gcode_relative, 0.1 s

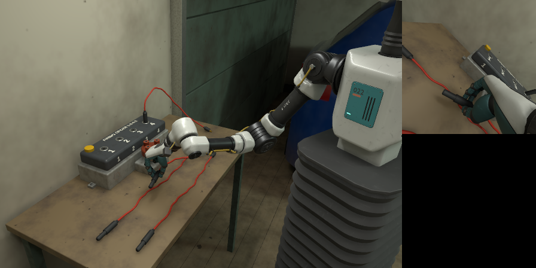R 468 -467 900, -3 -4 -100, 61 -80 1, 12, tips 14 32 124, 24 58 126, 7 60 125, -10 42 56, -22 42 51. Base. Camera 874 400 1567, -50 -73 -47, -83 56 3

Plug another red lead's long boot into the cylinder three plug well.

G91 G1 X-0.8 Y-8.4 Z10.7 A-2.1 B2.6 C2.4 S0.0
